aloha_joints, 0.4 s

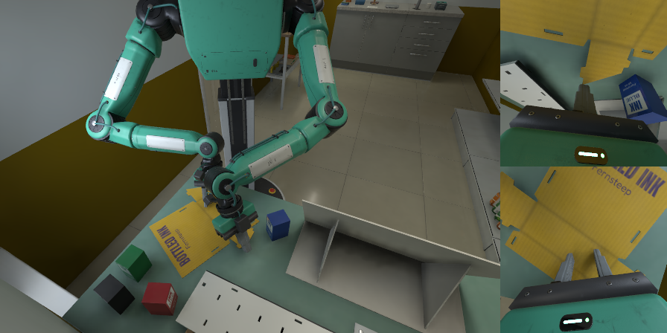R joints 39 31 -76 110 -155 88 82, 489 -102 16, 34 -5 -94, -15 -99 0, 40. L joints 58 4 -80 66 33 -88 -81, 678 -1 47, 34 26 -90, -59 80 1, 0. Torso joints 783. Base. Camera 1039 -8 672, -74 5 -67, 7 100 -1
[1.016, 0.070, -1.390, 1.158, 0.569, -1.538, -1.409, 0.00, 0.680, 0.545, -1.322, 1.928, -2.709, 1.535, 1.435, 0.36, 0.783, 0.000, 0.000, 0.000]

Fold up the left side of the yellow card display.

[1.003, 0.051, -1.240, 0.936, 0.826, -1.442, -1.660, 0.00, 0.673, 0.540, -1.329, 1.906, -2.708, 1.518, 1.428, 0.36, 0.782, 0.000, 0.000, -0.001]
